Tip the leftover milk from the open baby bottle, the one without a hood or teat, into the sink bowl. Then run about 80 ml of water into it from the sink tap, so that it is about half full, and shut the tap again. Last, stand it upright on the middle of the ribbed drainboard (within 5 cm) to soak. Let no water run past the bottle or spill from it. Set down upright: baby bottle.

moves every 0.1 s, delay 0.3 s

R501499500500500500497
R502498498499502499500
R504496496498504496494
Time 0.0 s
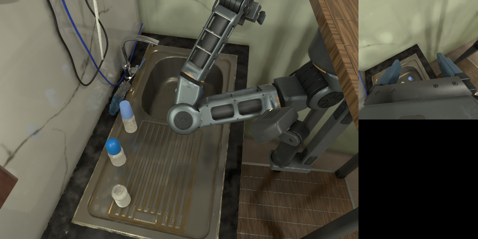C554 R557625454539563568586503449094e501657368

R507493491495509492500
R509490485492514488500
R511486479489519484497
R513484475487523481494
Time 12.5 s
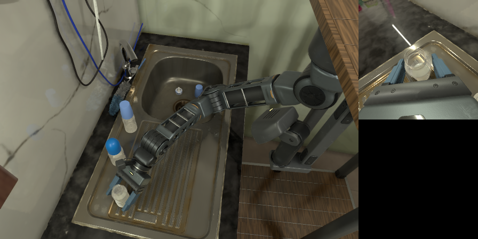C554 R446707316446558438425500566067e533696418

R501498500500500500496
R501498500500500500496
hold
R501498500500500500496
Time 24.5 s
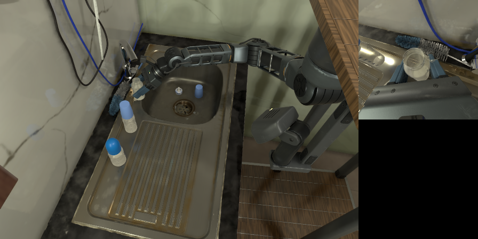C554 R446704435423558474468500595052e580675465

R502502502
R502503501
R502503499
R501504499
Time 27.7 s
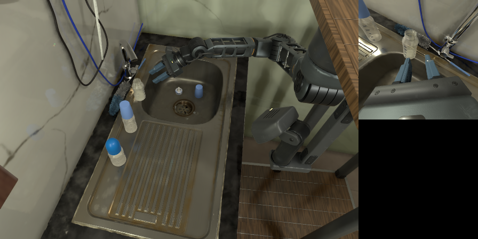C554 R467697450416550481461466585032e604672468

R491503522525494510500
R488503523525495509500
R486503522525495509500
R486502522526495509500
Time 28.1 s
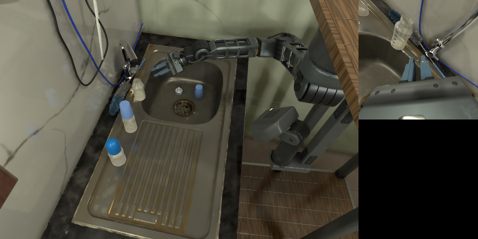C554 R467698458411543487460438567016e609671468

R486502521525496508500
R487502520524497507500
R488502517521498506500
R491501514517499505500
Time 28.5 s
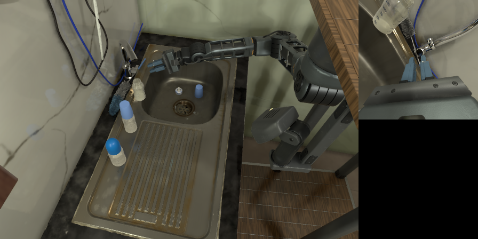C554 R460701469406533496468411532016e605669470

R494500509511500503500
R497499506507500502500
hold
hold
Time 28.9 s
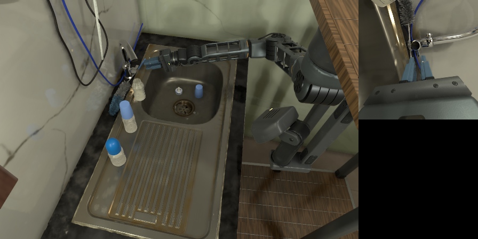C554 R455702476403525501475403505016e601671469

R501498499500500500500
hold
R500498499
R494499499
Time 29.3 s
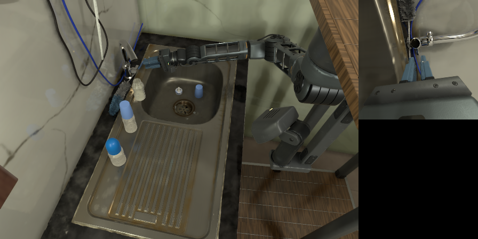C554 R455703477403524502476403501016e600672469

R488501499
R482503498501500500500
R479503499
R483500499505500499500
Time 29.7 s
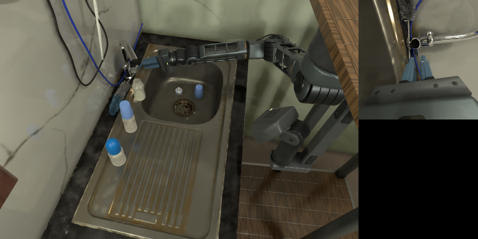C554 R453703477403524502476403501016e599672469

R489496499510500499500
R495494497515500498500
R498492496518501497500
R499489495519500497500
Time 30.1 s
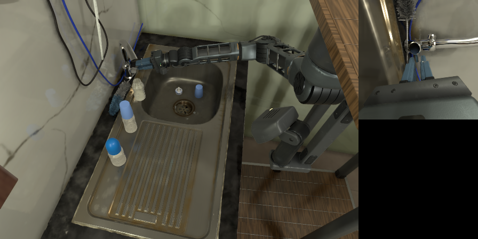C554 R446705477403525503475403498016e591673468

R499486494519500497500e499512493
R499483494519499498500e498513492
R499480493518499498507e498514491
R499478493516498499500e497511492
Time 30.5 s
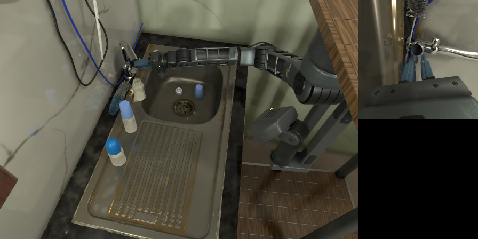C554 R444704477405528510470408476019e590680465

R499478493513498501500e498510493
R499481493508498502500e499506496
R499483493504498503500e500502499
Re501500500
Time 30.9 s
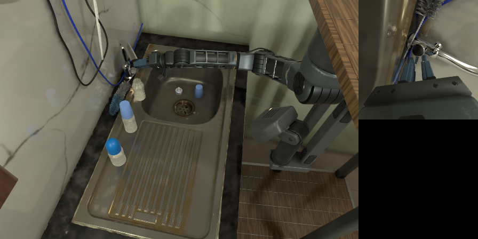C554 R444703477407533519462420453020e589685461

hold
hold
hold
R499480491
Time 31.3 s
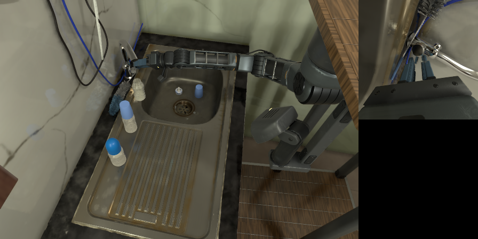C554 R444702476408533520462423449020e588687460

R499477489
hold
R499483490
hold
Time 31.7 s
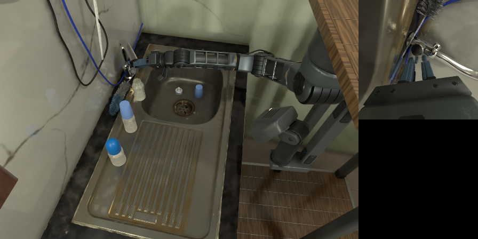C554 R444702476408533520462423449020e588687460

hold
hold
hold
hold
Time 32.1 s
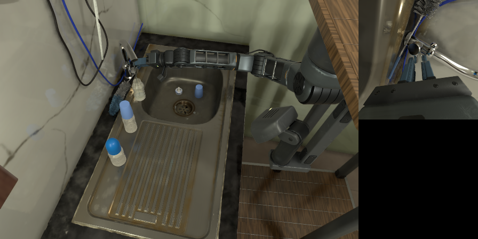C554 R444700476408532520462423449020e588687460

hold
hold
hold
hold
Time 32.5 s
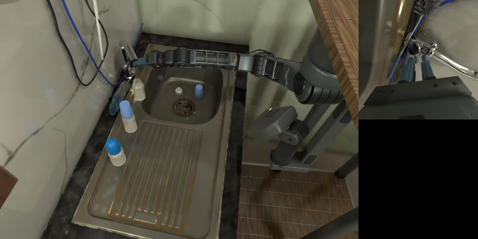C554 R444700476408532520462423449020e588687460

hold
hold
hold
hold
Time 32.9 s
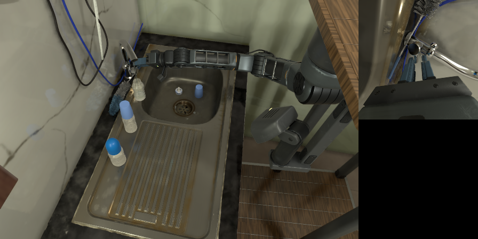C554 R444700476408532520462423449020e588687460

hold
hold
hold
hold
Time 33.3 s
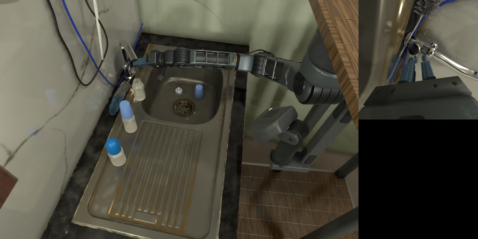C554 R444700476408532520462423449020e588687460

hold
hold
hold
hold
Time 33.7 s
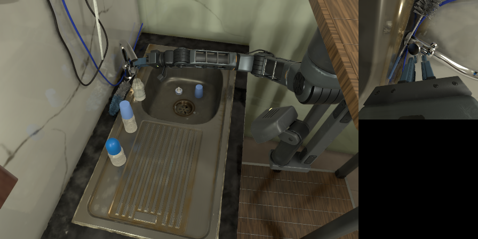C554 R444700476408532520462423449020e588687460

hold
hold
hold
hold
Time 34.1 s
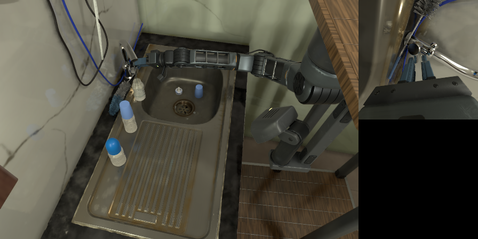C554 R444700476408532520462423449020e588687460

hold
R499487492
R500496497494497505500
R501505502487498506500
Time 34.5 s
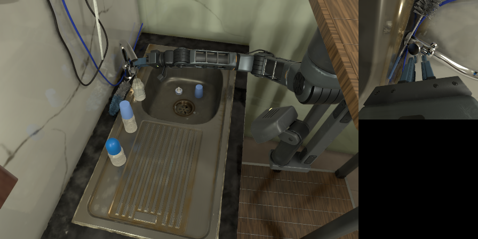C554 R444700476408532520462423449020e588687460

R501512503480500507500
R501517504475502506500
R502517502472502506500
R502523502471502504500
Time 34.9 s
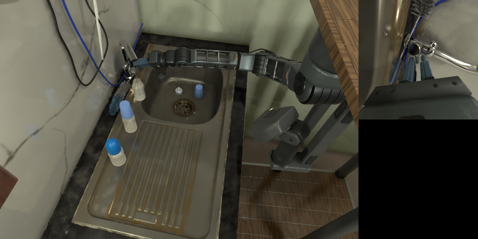C554 R444702476406529515467415458016e589686460

R502528503471501501500
R502528501474501499500
R502522501484501497500
R502518501493501495505
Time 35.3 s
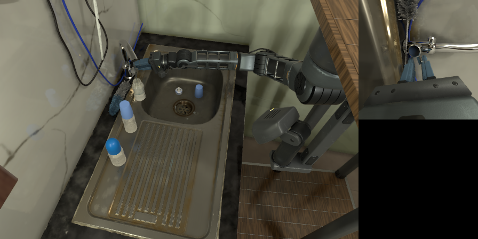C554 R444705477402521506478402495021e590686461

hold
hold
hold
hold
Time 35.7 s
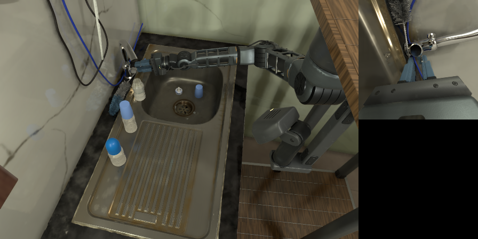C554 R444707477402518502482402512021e589678465

hold
hold
R502515502500500494500
R502511502503500494500
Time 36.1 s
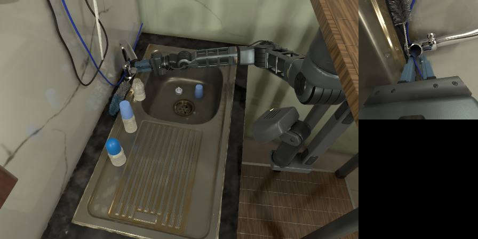C554 R444707477402518502482402512021e589678465

R505505502506500493500
R509498501507499494510
R519491498507499494506
R530484493508499494522
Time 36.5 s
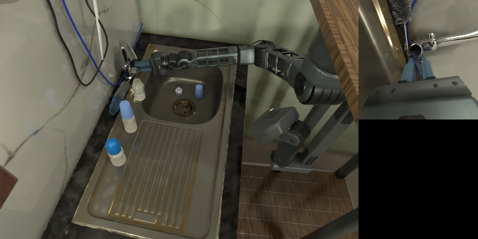C554 R444706477402520502481402509019e589678466

R531476483510500491500
R528473474513500486536e519504496
R525469467516500481500
R523465463518499479539
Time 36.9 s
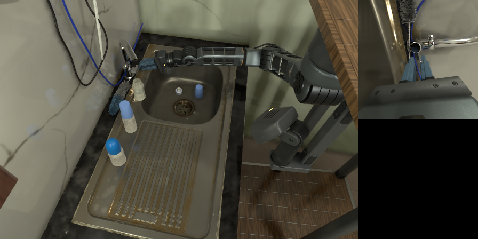C554 R452702475404527503473404497021e596682464

R522465461518498477500
R522464460517497477530
R522464460517496476500
R520464459516495476500
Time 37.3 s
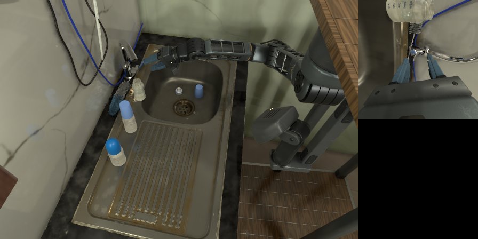C554 R462690462414550511449417476051e601678465

R512463459514493475500
R503463460513492474500
R493463461512492474500
R485463462511492475500
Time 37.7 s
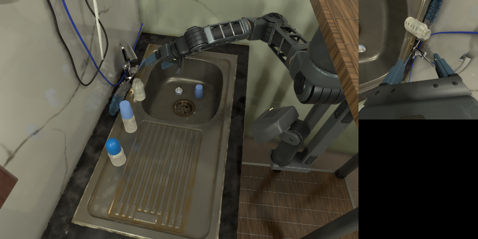C554 R471676446433572521428446456076e590652475

R481466467509492477500
R479473477506492480500
R477486496504495486500
R475499514502497493500e477499487
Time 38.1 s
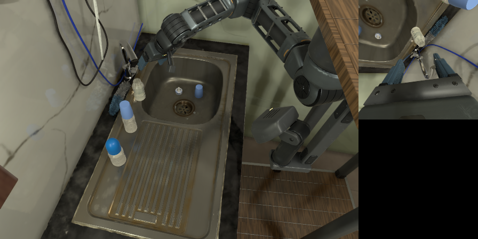C554 R467662431460587528421483441076e564622471

R475507526501499498500e488510495
R476510528
R482508523
R488506515
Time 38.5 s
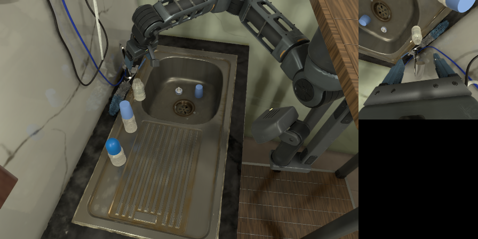C554 R457658431474592531424500435076e548612462

R494501507
hold
hold
hold
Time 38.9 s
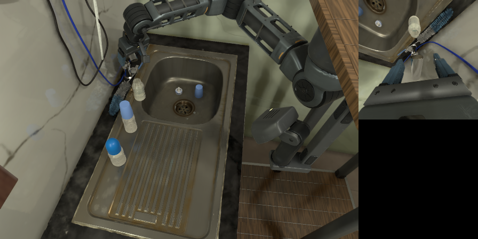C554 R450662439474591531424500435076e545615461

R505499503500499500500
R511499507500498500500
R519499513500495500500
R524499518500493500500
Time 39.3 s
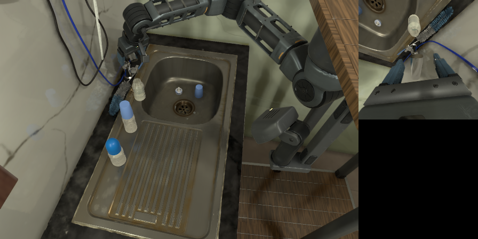C554 R450662440473591531424500435076e545615461

R527499523500489499500
R528499526500487499500
R526499529500485500500
R523499531500484500500
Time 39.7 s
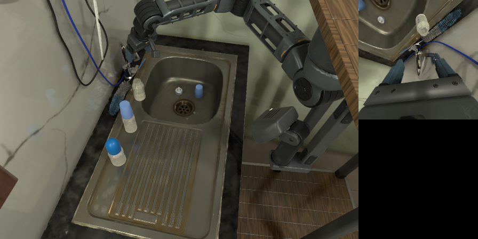C554 R456662445471591529429500430077e553616466

R519499532500485499500e534511511
R515499531501486499500
R510499524501489500500
R507499517500493500500
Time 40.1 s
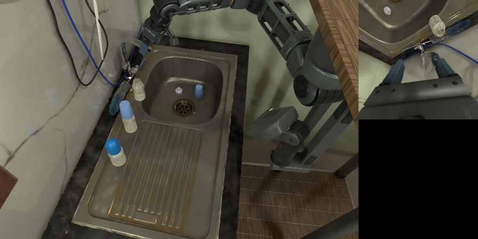C554 R466662456466591522445500417077e570618473

R503499508500496500500
hold
R501498501
hold
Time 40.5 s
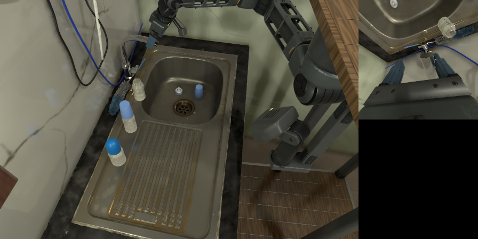C554 R470662466463591516460500409077e579621475

hold
R502498498
R505498494
R511498489
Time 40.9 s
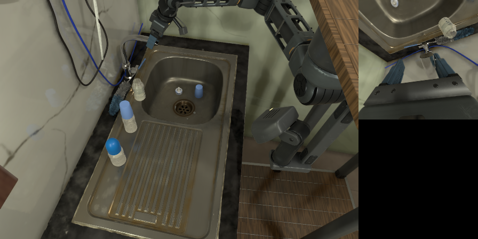C554 R470662467462591516461500408077e579621475

R517497484
R522498478
R524499472
R519502468500499499500
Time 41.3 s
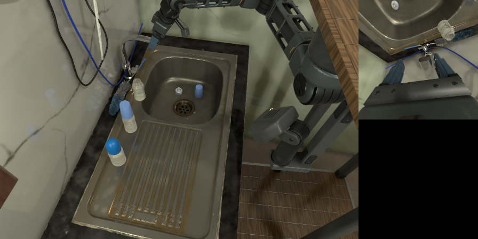C554 R473662464462591516461500408076e581621476

R510504466499498499500
R492507465499497499500
R476509466499497499500e465506495
R465513470500496499500e456509492
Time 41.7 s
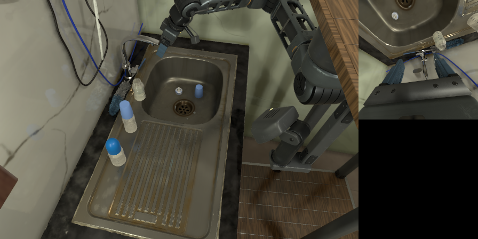C554 R481663452463591516461501408076e586620476

R461517477500496499500
R464523484500496499500
R470529490500497499500
R479530496500497500500
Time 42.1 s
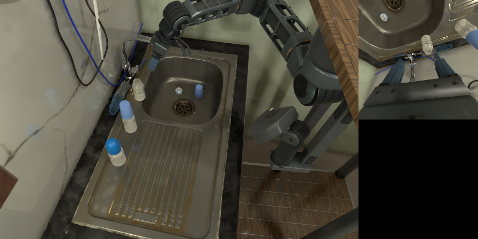C554 R471668440463592514466500406076e573622474

R487528499500497500500
R494522500
R497514500
R499506500
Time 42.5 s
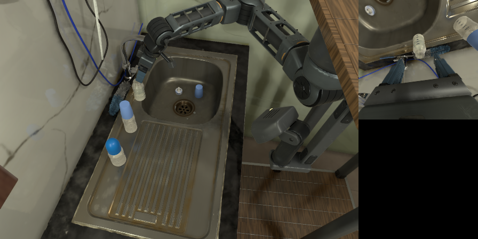C554 R459680436464593512470500404076e560628470

hold
hold
hold
hold
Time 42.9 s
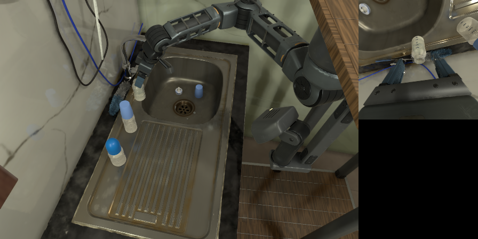C554 R458686436464593511472500404076e559632470

hold
hold
hold
R499503500
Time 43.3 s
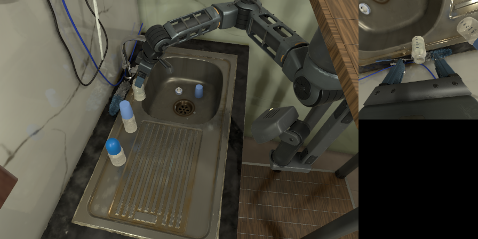C554 R458686436464593511471500404076e559632470

R497509501
R494518502
R491526503500499500496e493520496
R490530503
